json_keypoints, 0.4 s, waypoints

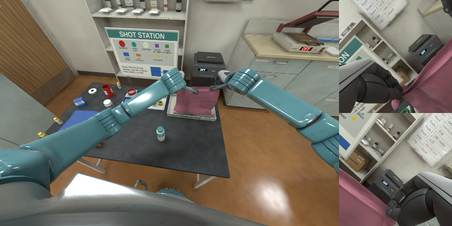R 640 -120 233, 32 3 -95, 94 9 32, 0, tips 18 44 122, 21 56 123, 4 45 124. L 606 74 224, 31 3 -95, -95 -8 -32, 0, tips 15 -54 122, 21 -63 125, 4 -60 123. Base. Camera 125 17 608, 61 14 -78, 22 -98 0
{"right": {"points": [602.0, -123.4, 346.8, 630.6, -121.1, 229.9, 649.5, -119.3, 236.2], "thumb": [17.6, 43.7, 121.9], "index": [20.8, 56.2, 123.1], "middle": [4.5, 45.0, 124.5]}, "left": {"points": [568.6, 70.9, 338.2, 596.9, 73.6, 221.2, 615.8, 75.3, 227.5], "thumb": [15.2, -54.0, 122.3], "index": [21.5, -62.8, 124.9], "middle": [3.8, -60.2, 123.1]}, "base": [0.0, 0.0, 0.000]}

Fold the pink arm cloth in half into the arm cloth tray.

{"right": {"points": [620.8, -121.8, 324.1, 649.0, -119.2, 207.0, 667.9, -117.7, 213.3], "thumb": [19.7, 69.2, 108.3], "index": [20.0, 41.1, 116.1], "middle": [4.8, 35.7, 118.3]}, "left": {"points": [594.3, 73.8, 316.5, 621.7, 76.4, 199.2, 640.6, 77.9, 205.4], "thumb": [19.9, -81.7, 106.0], "index": [19.7, -41.3, 115.6], "middle": [4.4, -55.5, 121.3]}, "base": [-0.1, -0.2, 0.000]}
